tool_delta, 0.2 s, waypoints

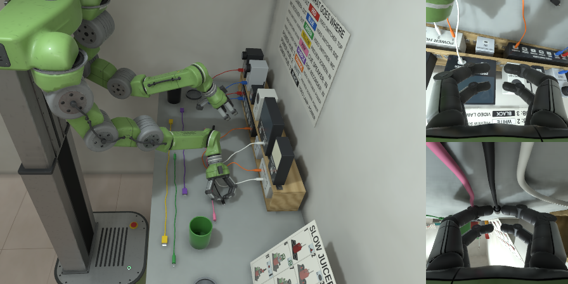R 134 1054 805, 26 60 -76, 95 0 32, 11, tips 18 -13 130, 18 14 130, -18 13 130, -18 -14 130. L 148 837 1099, 62 77 18, -29 0 96, 20, tips 18 18 130, 18 -18 130, -18 -18 130, -18 18 131. Base. Camera 1070, 6 68 73, 100 -9 0

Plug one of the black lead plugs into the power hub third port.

R500500500500500500494t500502500i500496500m500495500r500505500 L500500500t500500500i500500500m500500500r500500500 B500500500
